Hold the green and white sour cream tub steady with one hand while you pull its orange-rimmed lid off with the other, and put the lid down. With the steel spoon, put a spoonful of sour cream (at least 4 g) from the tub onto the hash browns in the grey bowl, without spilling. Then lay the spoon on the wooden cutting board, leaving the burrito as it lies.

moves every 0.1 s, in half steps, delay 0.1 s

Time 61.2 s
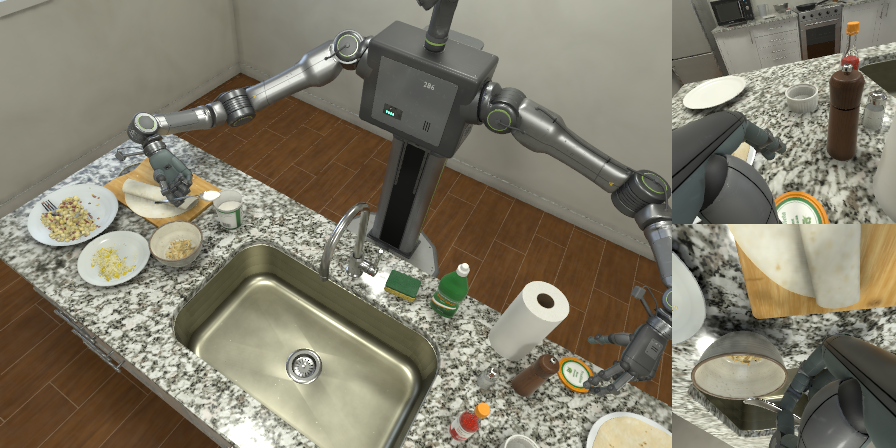C550 R397733458535502406539590517000t521547627i523560629m508553575r488551567l474550561e430720561 L680748355463592515539500592114t518512647i528378649m508376649r488452578l475454571e722693454

R422516480500550498500
R426524479500550500500
R427528473500550500500
R433528470500546500500
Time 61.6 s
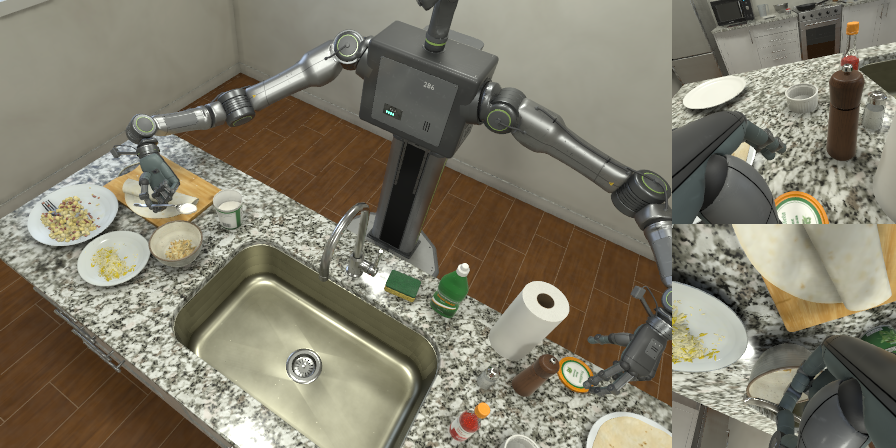C550 R382736453508502400543590506000t521547627i523560629m508553575r488551567l474550561e430720561 L680748355463592515539500592114t518512647i528378649m508376649r488452578l475454571e722693454

R443524471500538500500
R464516481500526500500
hold
hold
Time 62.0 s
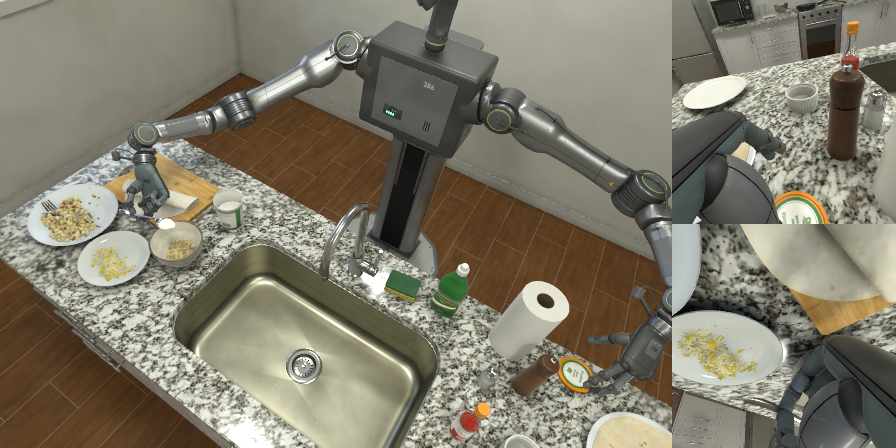C550 R370740448486503401543590496000t521547627i523560629m508553575r488551567l474550561e432721557 L680748355463592515539500592114t518512647i528378649m508376649r488452578l475454571e722693454

R498498504
hold
hold
R500494500501496508500
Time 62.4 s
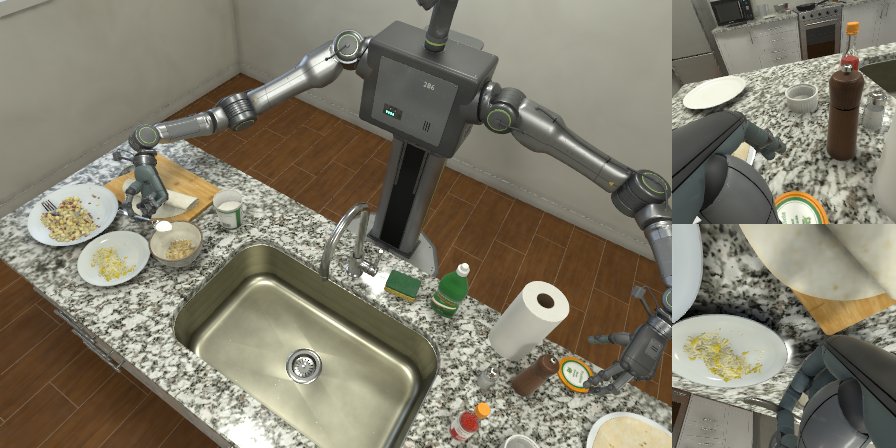C550 R370741448483503402543590495000t521547627i523560629m508553575r488551567l474550561e432722557 L680748355463592515539500592114t518512647i528378649m508376649r488452578l475454571e722693454

R502488496504492518500
R503480492507488529500
R503476488509486535500
R505474485512484539500
